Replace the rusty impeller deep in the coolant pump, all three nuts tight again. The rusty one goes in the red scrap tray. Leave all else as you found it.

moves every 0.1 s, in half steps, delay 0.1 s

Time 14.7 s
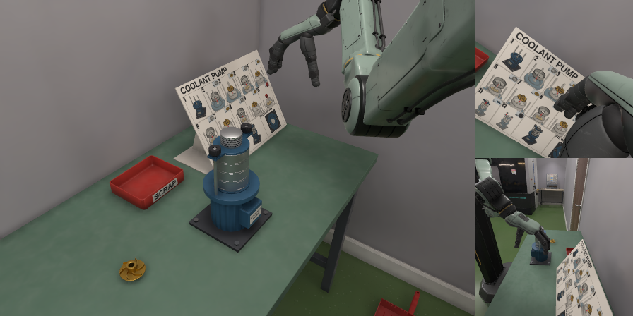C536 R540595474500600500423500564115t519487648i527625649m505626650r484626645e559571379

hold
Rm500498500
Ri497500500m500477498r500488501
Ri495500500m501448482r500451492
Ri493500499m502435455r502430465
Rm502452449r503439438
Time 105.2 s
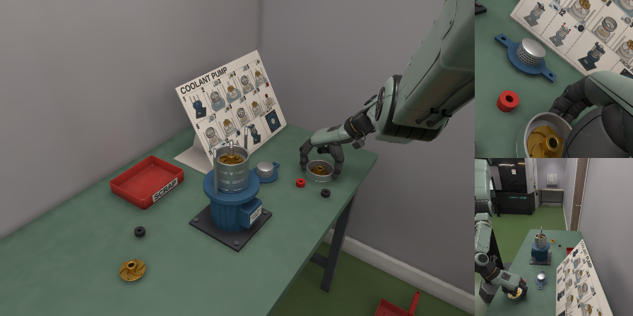C536 R567667464500600500419500559077t519508649i531604650m508605650r487551567e573570377

Ri500501500m500501500
R500500500t500499500i500501500m500501500
R500484500t500498500i500502500m500502500
R500464500t500494500i500506500m500506500r500499502
R499448498t500493500i500506500m500507500r500499506
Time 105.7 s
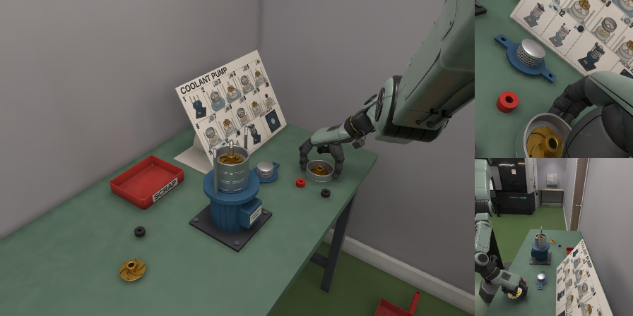C536 R567665464500600500419500559083t519505649i531607650m508607650r487551567e572573374

R498436497m500505500r500498509
R493424495t500498500r500498508
R492416493r500499506
R486408488r500500504
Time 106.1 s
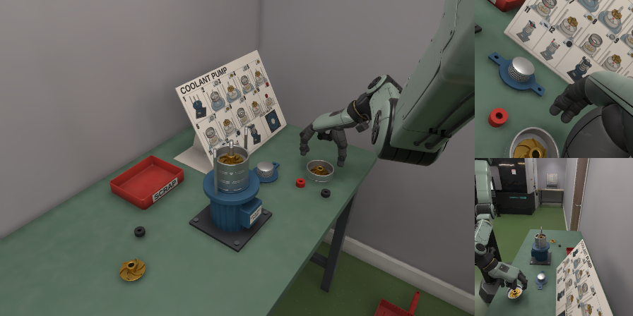C536 R566652464500600500419500559095t519499649i531612650m508613650r487549576e570578369

R476404483
R467404478r500500501
R456408471
R446414464
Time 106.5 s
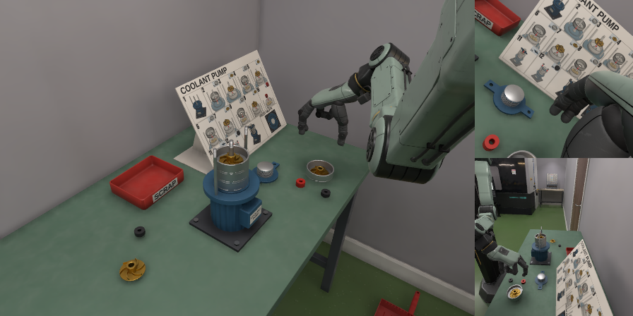C536 R561631460501600501419500559095t519499649i531612650m508613650r487549579e567582363

R440424456
R433434451
R425444447
R420454444
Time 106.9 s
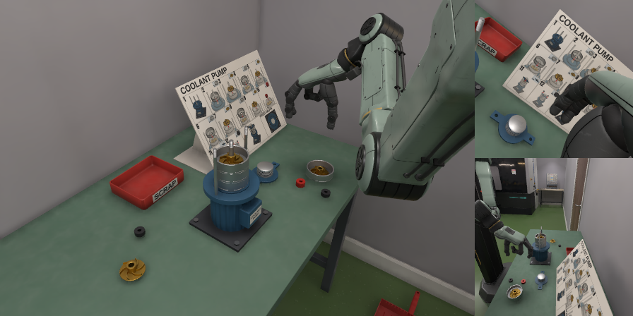C536 R546612449501600501419500559095t519499649i531612650m508613650r487549579e559588355

R419462442
R416468442
R414476440
R412482437
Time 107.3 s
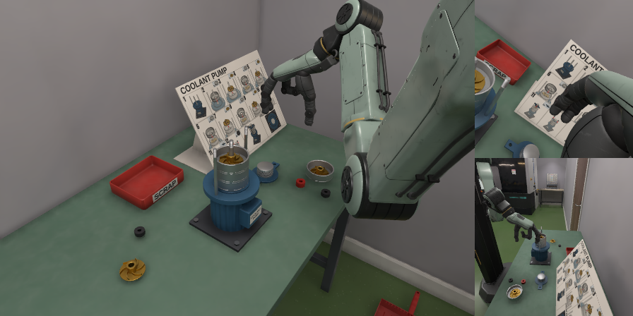C536 R528604436501600501419500559095t519499649i531612650m508613650r487549579e553591347

R412486437
R413490439
R413496439
R425516447
